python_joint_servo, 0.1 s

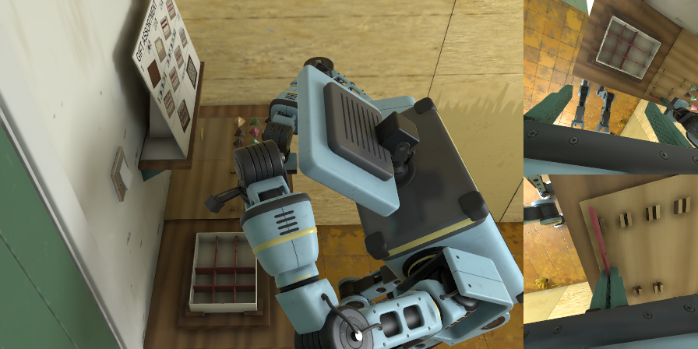R joints 116 72 -87 138 87 -90 -21, 363 -294 40, -1 0 -100, 100 -6 -1, 2. L joints 151 29 -72 91 -61 109 -99, 451 112 371, 3 -16 -99, 11 -98 16, 110. Torso joints 314. Camera 473 722 1150, -4 -69 -72, -100 7 -1
right.servo_j([2.033, 1.262, -1.519, 2.400, 1.511, -1.562, -0.370])
right.gripper.move(0.002)
left.servo_j([2.627, 0.509, -1.251, 1.596, -1.065, 1.911, -1.736])
left.gripper.move(0.110)
torso.move(0.314)

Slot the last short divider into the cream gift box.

right.servo_j([2.105, 1.220, -1.445, 2.381, 1.629, -1.645, -0.407])
right.gripper.move(0.000)
left.servo_j([2.627, 0.509, -1.251, 1.595, -1.065, 1.911, -1.738])
